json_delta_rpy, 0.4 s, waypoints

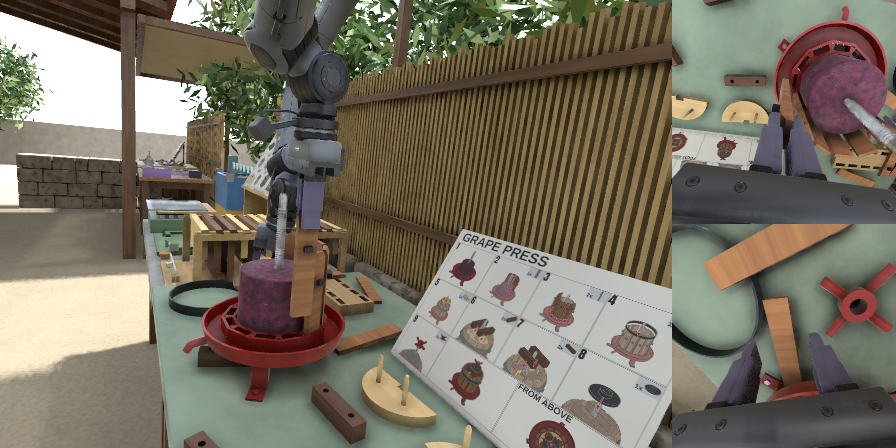R 248 -211 91, 20 -1 -98, -98 3 -20, 53. L 180 105 293, -1 -5 -100, 30 -95 4, 11. Base. Camera 228 695 396, -15 -97 -18, -99 14 9

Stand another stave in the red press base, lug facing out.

{"right": {"position": {"x": 0.6, "y": 0.2, "z": 0.2}, "rotation": {"roll": 0.1, "pitch": 0.0, "yaw": 0.0}}, "left": {"position": {"x": 11.1, "y": -32.5, "z": -42.5}, "rotation": {"roll": 2.5, "pitch": -0.1, "yaw": 2.0}, "grip": 0.00}, "base": {"forward": 0.0, "left": 0.1, "turn_left": 0.0}}
